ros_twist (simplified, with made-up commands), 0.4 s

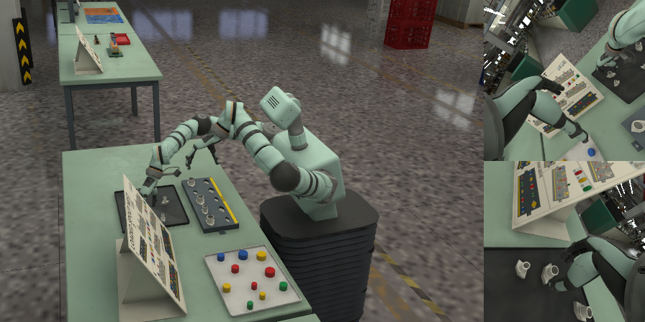R 688 -37 60, 0 0 -100, 76 65 0, 45, tips 12 10 104, 18 68 105, 3 68 105. L 522 122 302, 0 0 -100, -100 0 0, 81, tips 13 10 103, 18 -89 104, 3 -90 105. Base. Camera 909 1563 1056, -31 -84 -44, -95 32 4

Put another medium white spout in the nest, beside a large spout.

right_twist: {linear: {x: 0.004, y: 0.001, z: -0.032}, angular: {x: 0.02, y: -0.01, z: 0.02}}
right_gripper: {position: 0.034}
right_thumb: {thumb_x: 0.000, thumb_y: 0.017, thumb_z: 0.001}
right_index: {index_x: 0.000, index_y: -0.013, index_z: 0.000}
right_middle: {middle_x: 0.000, middle_y: -0.014, middle_z: 0.002}
left_twist: {linear: {x: 0.000, y: 0.000, z: 0.000}, angular: {x: 0.00, y: 0.00, z: 0.00}}
left_gripper: {position: 0.081}
left_thumb: {thumb_x: 0.000, thumb_y: 0.000, thumb_z: 0.000}
left_index: {index_x: 0.000, index_y: 0.000, index_z: 0.000}
left_middle: {middle_x: 0.000, middle_y: 0.000, middle_z: 0.000}
cmd_vel: {linear: {x: 0.000, y: 0.000}, angular: {z: 0.000}}
